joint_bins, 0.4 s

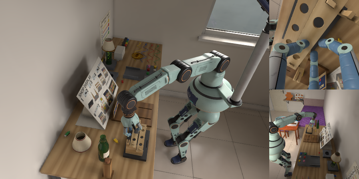R joints -23 70 27 3 85 43, 599 284 116, -17 3 -99, 92 -35 -17, 22, tips 0 -19 147, 16 10 147, -16 9 147. Torso joints 291. Base. Camera 793 870 971, -22 -72 -66, -97 22 9

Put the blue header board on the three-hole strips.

128 124 127 128 133 129 40 128 128 128 128 128 128 128 128 128 128 128 128 128
